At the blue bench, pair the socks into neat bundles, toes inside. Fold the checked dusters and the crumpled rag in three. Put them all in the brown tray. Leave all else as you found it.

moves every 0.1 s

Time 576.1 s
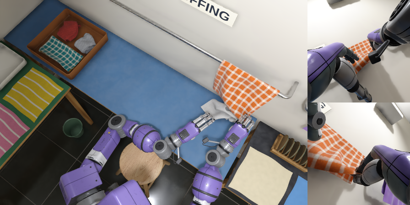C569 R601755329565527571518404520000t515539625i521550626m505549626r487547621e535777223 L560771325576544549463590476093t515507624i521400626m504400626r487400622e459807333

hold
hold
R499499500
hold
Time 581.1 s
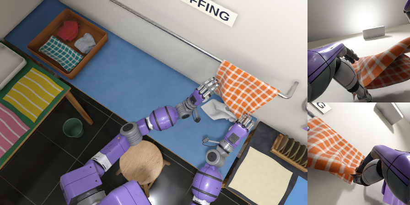C569 R601755329566527571518404520000t515539625i521550626m505549626r487547621e534777224 L574758367582465546530594517093t515507624i521400626m504400626r487400622e474808324

L501494501
hold
L500500500
hold
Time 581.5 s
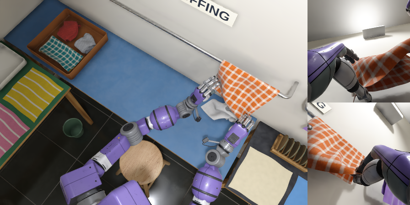C569 R601755329566527571518404520000t515539625i521550626m505549626r487547621e534777224 L574756367582466546530594517093t515507624i521400626m504400626r487400622e474807324

hold
hold
L500501500t500496500i500504500m500504500r500503500
Lt500495500i500505500r500504500
L500501500m500504500
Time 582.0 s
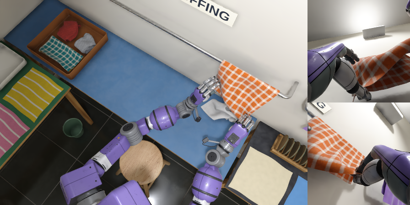C569 R601755329566527571518404520000t515539625i521550626m505549626r487547621e534777224 L574756367582466547530594517084t515503625i521404626m504403626r487403622e474807324

L499501500t500496500i500504500m500504500r500504500
L499502500t500495500i500504500m500504500r500504500
Li500504500m500505500r500504500
L500501500t500496500i500504500m500505500r500504500
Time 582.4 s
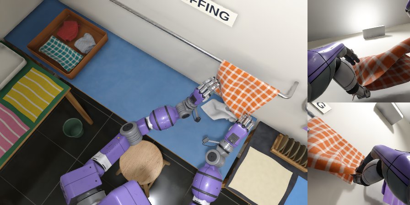C569 R601755329566527571518404520000t515539625i521550626m505549626r487547621e534777224 L574757367582466547530594517075t515498624i521409626m504408626r488407622e474808324

L500501499t500496500i500504500m500505500r500504500
Lt500496500i500504500m500505500r500504500
L499501500t500496500i500504500m500505500r500504500
L499501500t500496500i500504500m500505500r500504500
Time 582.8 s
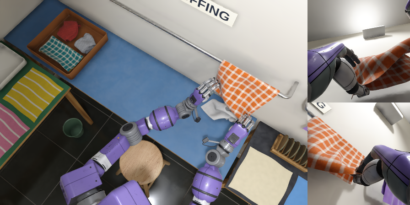C569 R601755329566527571518404520000t515539625i521550626m505549626r487547621e534777224 L574757367582466547530594517066t515494624i521413626m504414626r488412622e474808324

L499501500t500496500i500504500m500505500r500504500
L499501499t500496500i500504500m500505500r500504500
Lt500496500i500504500m500505500r500505500
L500502500t500496500i500505500m500506500r500505500
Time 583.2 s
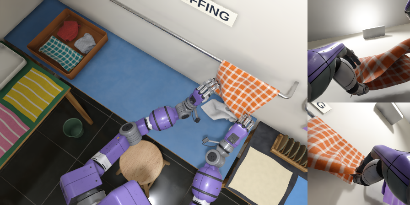C569 R601755329566527571518404520000t515539625i521550626m505549626r487547621e534777224 L573757367582466547530594517054t515489624i521419626m504420626r488418622e473809324

Lt500496500i500505500m500506500r500505500
L500502500t500496500i500505500m500506500r500505500
L499501499t500496500i500505500m500506500r500505500
Lt500496500i500505500m500506500r500505500
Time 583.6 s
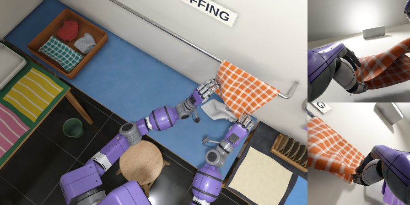C569 R601755329566527571518404520000t515539625i521550626m505549626r487547621e534777224 L573758366582466547530594517043t515484624i521425626m504428626r488424622e473809324

L499501500t500496500i500506500m500506500r500506500
Lt500495500i500506500m500506500r500506500
L499502500t500495500i500506500m500506500r500506500
Lt500495500i500506500m500506500r500506500
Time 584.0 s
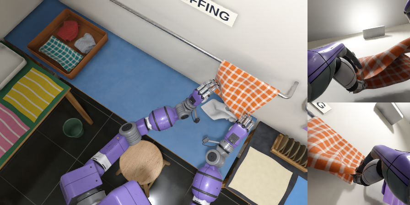C569 R601755329566527571518404520000t515539625i521550626m505549626r487547621e534777224 L573759366582466547529594517030t515479625i521432626m504436626r488431622e473809324

Lt500495500i500506500m500506500r500506500
L500501500t500495500i500506500m500506500r500506500
L501503500t500495500i500506500m500506500r500506500
L502504500t500495500i500506500m500506500r500506500
